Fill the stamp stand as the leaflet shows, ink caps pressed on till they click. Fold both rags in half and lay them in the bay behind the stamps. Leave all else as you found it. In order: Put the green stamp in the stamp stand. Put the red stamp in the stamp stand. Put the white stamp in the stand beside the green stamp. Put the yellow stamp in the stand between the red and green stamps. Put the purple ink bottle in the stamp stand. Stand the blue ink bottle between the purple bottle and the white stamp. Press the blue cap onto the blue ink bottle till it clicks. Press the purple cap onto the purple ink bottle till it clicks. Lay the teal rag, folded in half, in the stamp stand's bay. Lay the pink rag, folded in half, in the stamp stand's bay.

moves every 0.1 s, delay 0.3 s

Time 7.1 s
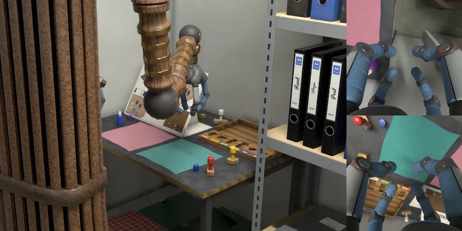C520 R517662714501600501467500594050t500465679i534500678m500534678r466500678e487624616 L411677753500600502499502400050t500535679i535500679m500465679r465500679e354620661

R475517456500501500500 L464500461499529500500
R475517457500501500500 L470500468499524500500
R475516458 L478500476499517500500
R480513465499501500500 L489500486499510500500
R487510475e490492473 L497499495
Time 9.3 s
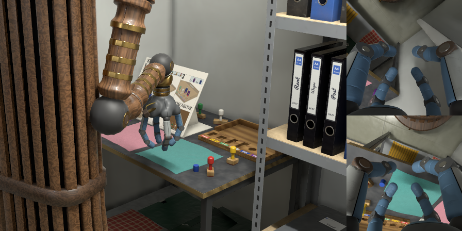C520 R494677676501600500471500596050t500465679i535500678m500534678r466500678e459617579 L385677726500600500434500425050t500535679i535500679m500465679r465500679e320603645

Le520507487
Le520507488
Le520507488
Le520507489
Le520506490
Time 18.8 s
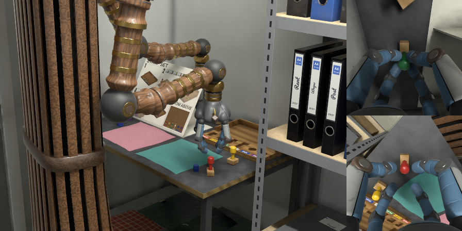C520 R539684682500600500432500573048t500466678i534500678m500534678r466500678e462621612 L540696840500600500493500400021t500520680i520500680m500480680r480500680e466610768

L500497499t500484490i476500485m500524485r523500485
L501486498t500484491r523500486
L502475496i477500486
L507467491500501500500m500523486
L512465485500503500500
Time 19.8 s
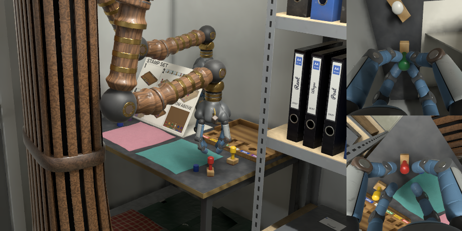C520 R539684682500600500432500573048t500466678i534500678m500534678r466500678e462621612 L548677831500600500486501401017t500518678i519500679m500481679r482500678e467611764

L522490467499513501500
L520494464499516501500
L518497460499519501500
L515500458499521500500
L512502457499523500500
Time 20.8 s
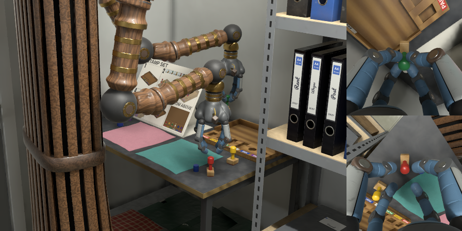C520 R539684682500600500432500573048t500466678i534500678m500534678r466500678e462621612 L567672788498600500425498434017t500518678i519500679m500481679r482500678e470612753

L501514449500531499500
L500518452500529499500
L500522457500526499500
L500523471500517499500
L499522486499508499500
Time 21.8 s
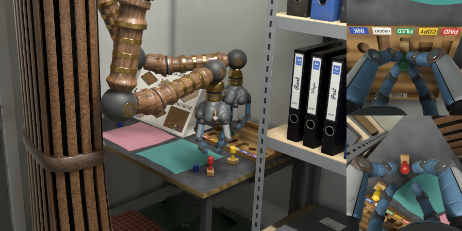C520 R539684681500600500432500573048t500466678i534500678m500534678r466500678e462621613 L568689751500600501400500505017t500518678i519500679m500481679r482500678e464616743

hold
L499499501
hold
hold
hold
hold
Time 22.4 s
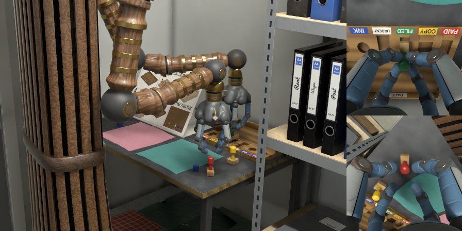C520 R539684681500600500432500573048t500466678i534500678m500534678r466500678e462621613 L568689751500600501400500505017t500518678i519500679m500481679r482500678e463616743

L497501499499500499500
L496503498
L497504499
L499505500
L499505500
L499505500
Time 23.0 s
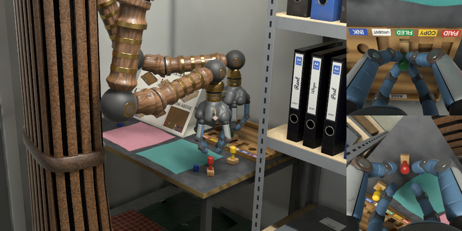C520 R539684681500600500432500573048t500466678i534500678m500534678r466500678e462621613 L567691751501600500400501505017t500518678i519500679m500481679r482500678e462617743

L499505499
L499504499
hold
hold
R499501500t500499500 Lt500486492i478500487m501522487r521500487
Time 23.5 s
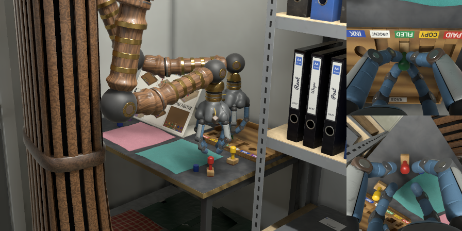C520 R539684681500600500432500573048t500466678i534500678m500534678r466500678e462621613 L567694751501600500400501505017t500518678i519500679m500481679r482500678e462617743

R498508501t500504500i496500500m500496500r504500500 Lt500493496i489500494m500511494r511500494
R498516502 Lt500501500i500500501m500500501r500500501
R498520502i496500500m500496500r504500500 Li501500500m500499500r499500500
R498521501501500500500t500504500i496500500m500496500r504500500 Lt500501500i501500500m500499500r499500500
R499517500i496500500m500496500r504500500 Lt500502500i502500499m500498499r498500499
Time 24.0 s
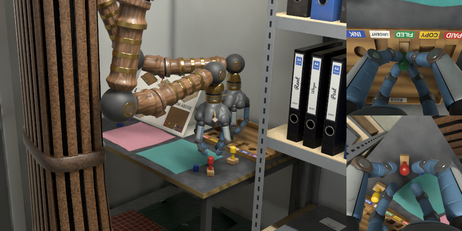C520 R539686682500600500432500573045t500468678i532500679m500532679r468500679e462621612 L567694751501600500400501505018t500519678i519500679m500481679r481500679e462617743

R499511500t500504500i496500500m500496500r504500500 Lt500503499i503500499m500497499r497500499
R499505500t500504500i495500500m500495500r505500500 Lt500510499i510500499m500490499r491500499
Ri496500500m500496500r504500500 Lt500510500i511500500m500489500r489500500
Rt500504500i495500500m500495500r505500500
Rt500504500i495500500m500495500r505500500
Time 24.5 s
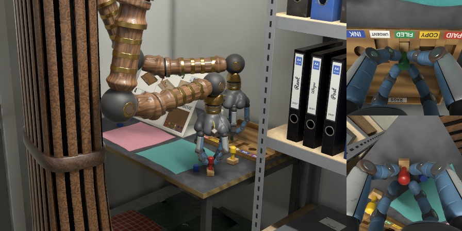C520 R539696682500600500432499573032t500474678i526500679m500526679r474500679e462621612 L567694751501600500400501505028t500524678i524500678m500476679r477500678e462617743

Ri495500500m500495500r505500500 Lm500499500
Rt500504501i495500500m500495500r505500500 Lt500501500
Rt500504501i499500500m500499500r501500500
Rt500502499i495500498m500495498r505500498
Rt500507494i486500492m500486492r514500492 L499497500t500502500i501500500m500498500r499500500
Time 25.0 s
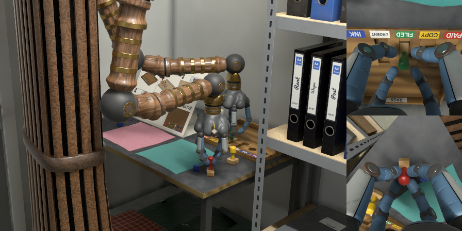C520 R539696682500600500432499573022t500479678i520500679m500520679r480500679e462621612 L567694751501600500400501505044t500532679i532500679m500468679r468500679e462617743

Rt500513491i478500487m500478487r522500487 L497486501500501500500
R499498501t500515490i476500485m500477485r524500485 L493474502
R499487503500501499500t500514492i477500486m500478486 L481469505500503500500r499500500
R499476508500502499500m500478487 L468469509501505500500
R500473521500505500500 L455475513502507500500
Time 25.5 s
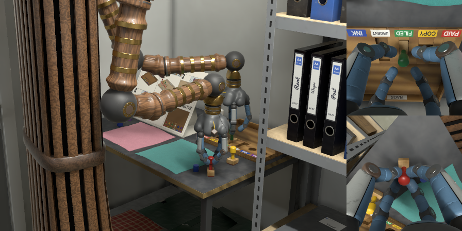C520 R539696683500600500432499573018t500481678i518500678m500518678r481500678e462621612 L566688751501600500400501506048t500534679i533500679m500466679r467500679e461617743

R502476535500509500500 L446483516501509500500
R504483548500513500500 L442489519501510501500
R505489556500515500500 L443493521501509501500
R505493559500515500500 L448497520501508502500
R505495559500515500500 L454499520501508502500
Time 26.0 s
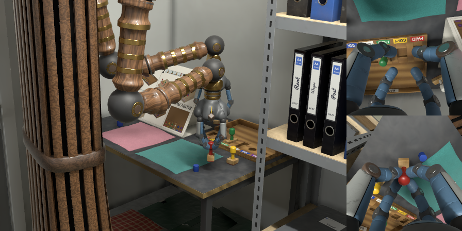C520 R540684698501600501443500582017t500481678i518500678m500518678r482500678e471623620 L542675760503600502402503521049t500534679i533500679m500466679r466500679e439623736

R505496558500515500500 L455500521500508502500
R505496559501515500500 L454501523500509502500
R505497559502515500500 L453504526500509502500
R504498559502515500500 L455506527499509502500
R504499558501516500500 L466509521499507501500e492499490
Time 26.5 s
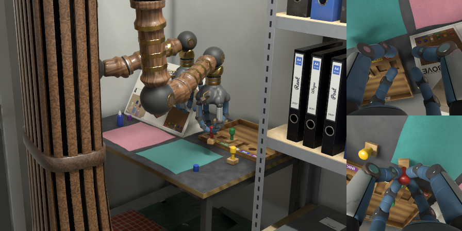C520 R544681731501600498469502595017t500481678i518500678m500518678r482500678e495622640 L516675772502600501407501537049t500534679i533500679m500466679r466500679e422624726

R505500558502515500500 L478512513500504501500
R505505552502514500500 L489508506500502501500
R504511544502512501500
R502516528502507501500 L500499498501500501500
R501519513502504500500 L500499498
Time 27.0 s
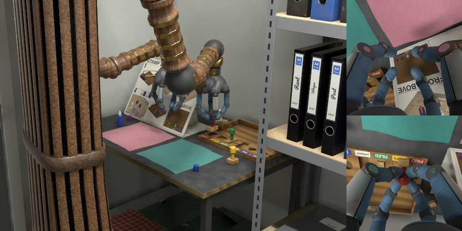C520 R548682763502600498499502600017t500481678i518500678m500518678r482500678e512612666 L500680783501600499412501547049t500534679i533500679m500466679r466500679e416623721

R499513503
hold
hold
hold
hold
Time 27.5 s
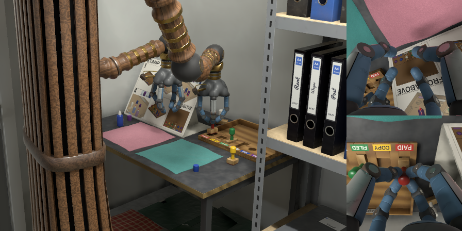C520 R549689772501600499507501600017t500481678i518500678m500518678r482500678e515607674 L500680783500600500412500547049t500534679i533500679m500466679r466500679e416623721

hold
hold
L500499498
hold
hold
hold
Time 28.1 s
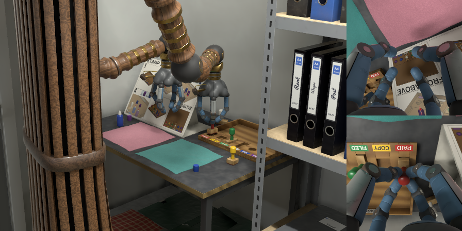C520 R548689772501600500506500600017t500481678i518500678m500518678r482500678e514608673 L500680783500600500412500547049t500534679i533500679m500466679r466500679e417623721

R500500499501500500500
R501502499502500500500
R501503499502500500500
R500504499
R500505499
R500504499
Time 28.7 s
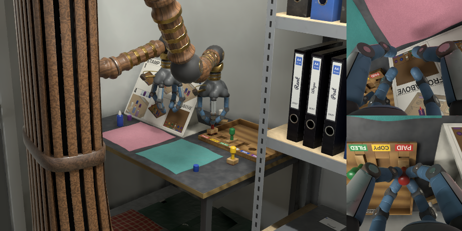C520 R549690772501600501506499600017t500481678i518500678m500518678r482500678e514608672 L500680782500600500412500547049t500534679i533500679m500466679r466500679e417623721

R500504499
R499505498
R499504498
hold
hold
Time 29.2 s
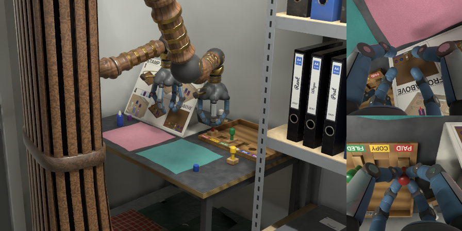C520 R549693772501600502506498600017t500481678i518500678m500518678r482500678e514608673 L500680782500600500412500547049t500534679i533500679m500466679r466500679e417623721

R500499499t500509495i485501492m500486492r515501492
R500498499t500502499i496500498m500497498r504500498
Rt500499500i501500500m500501500r499500500
R499500499t500499500i501500500m500501500r499500500
R499499499t500498500i502500500m500501500r498500500
Rt500498500i502500500m500502500
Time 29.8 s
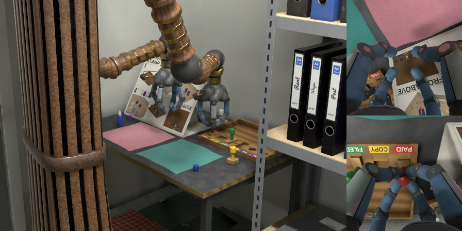C520 R549694772501600502506498600019t500480678i519500679m500519679r481500679e514608673 L500680782500600500412500547049t500534679i533500679m500466679r466500679e417623721

R500498498t500492500i508500500m500508500r492500500
R500495498t500488501i512500500m500513500r488500500
R500486497t500490501i511500500
R500476492
R501471479500499500500
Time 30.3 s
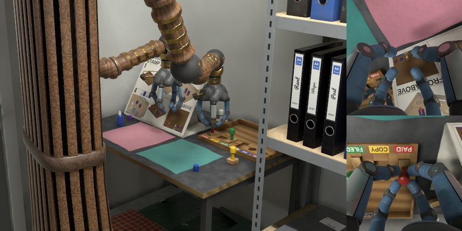C520 R549693772501600502506498600030t500474678i524500679m500524679r476500679e514608673 L500680782500600500412500547049t500534679i533500679m500466679r466500679e417623721

R502471465 L501499497
R503478451500498501500r499500500 L510495491502503500500
R503487440499498501500 L522490486504507500500
R504493436499498500500 L533486481505511500500
R504496436499498500500 L540485479506513500500
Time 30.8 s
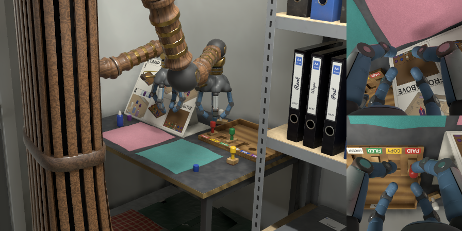C520 R550679758501600503504497600047t500467679i533500679m500534679r467500679e509615659 L502679781500600501413499549049t500534679i533500679m500466679r466500679e417623722

R503498436498498500500 L542486480506513501500
R503499436498498500500 L543488484505512501500
R504500436498498500500 L547490489504512502500
R503500437498498501500 L551491494504513503500
R503501439498498500500 L553492501504514503500
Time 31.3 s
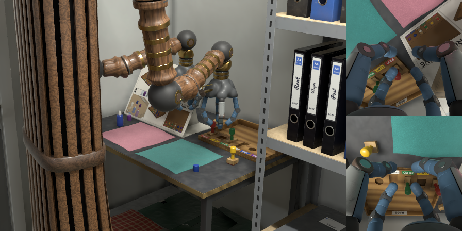C520 R551676723501600503500497600048t500467679i533500679m500534679r466500679e492623636 L523672771500599511426492567049t500534679i533500679m500466679r466500679e427624729

R503504443498498500500 L551495507502513503500
R502508456 L545497513500512503500
R501510472498499500500 L539498520500511502500
R500506487 L534501528499510502500
R499502496 L531503535497510501500
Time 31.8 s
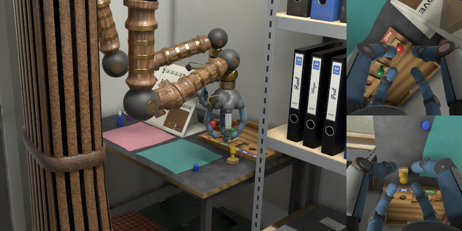C520 R553678692499600502497498600048t500466679i533500679m500534679r466500679e475624623 L552669773496598518446483582049t500534679i533500679m500466679r466500679e454620743

L527505541496510500500
L520508546496509499500
L510510546496506498500
L501511543496504496500
L493511536497501495500
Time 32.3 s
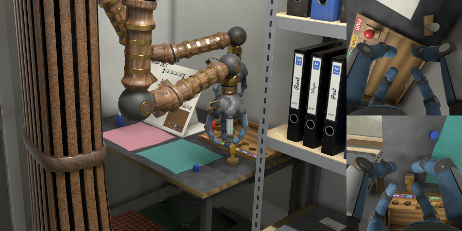C520 R553680689500600500496500600048t500466679i533500679m500534679r466500679e474624622 L569672792495599514463486592049t500534679i533500679m500466679r466500679e472611756

L487511529498498495500
L484511523498497495500
L484511520498497495500
L486512516499497496500
L488514512500497497500
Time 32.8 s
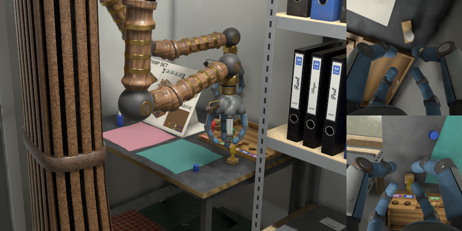C520 R553680689500600500496500600048t500466679i533500679m500534679r466500679e474624622 L567678811502600507464494593049t500534679i533500679m500466679r466500679e470610763

L493509506500498498500
hold
hold
hold
hold
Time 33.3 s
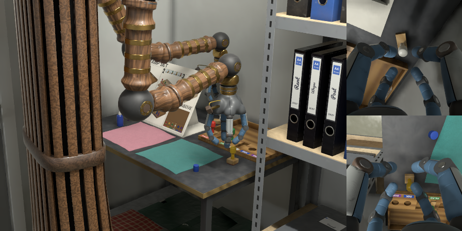C520 R553680689500600500496500600048t500466679i533500679m500534679r466500679e474624622 L562683817506600506460497592049t500534679i533500679m500466679r466500679e466611763

L500507500498501502500t500498500i497500500m500503500r502500500
L500516500496501504500t500496500i495500500m500505500r505500500
L500521500497501504500t500496500i495500500m500505500
L499522500498501503500t500496500i495500500m500505500r505500500
L499517499498500501500t500496500i495500500m500505500r505500500
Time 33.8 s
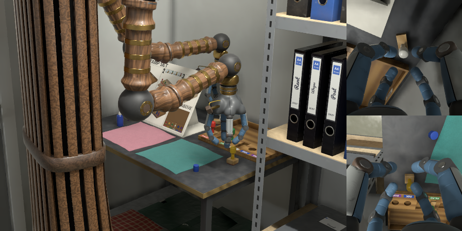C520 R553680689500600500496500600048t500466679i533500679m500534679r466500679e474624622 L563687817503600503461499592045t500532679i531500679m500468679r468500679e469609765

L499510499t500496500i495500500m500505500r505500500
L500504499t500496500i495500500m500505500r505500500
Lt500496500i494500500m500506500r505500500
Lt500496500i494500500m500506500r505500500
Lt500496501i494500500m500506500r505500500
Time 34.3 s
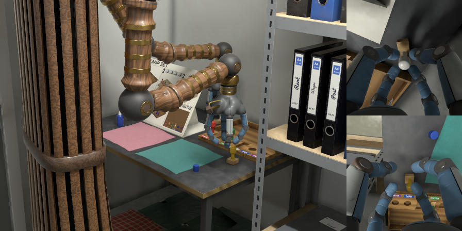C520 R553680689500600500496500600048t500466679i533500679m500534679r466500679e474624622 L563696817500600500461500592032t500526679i524500679m500475679r475500679e472607767

Lt500496501i494500500m500506500r505500500
Lt500495500i499500499m500501499r501500499
Lt500498499i497500498m500503499r502500499
Lt500493496i488500493m500511494r511500494
L499497499t500488493i479500489m500521489r520500490
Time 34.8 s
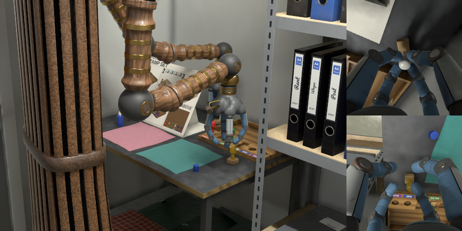C520 R553680689500600500496500600048t500466679i533500679m500534679r466500679e474624622 L563696817501600500461500592021t500521680i519500680m500481680r479500680e472607767

L501487497500501501500t500484490i474500484m500526484r526500485
L503477494i475500485m500525485
L507473488501502501500
L510475482501502502500
L513478477500502502500
L516481473500502503500
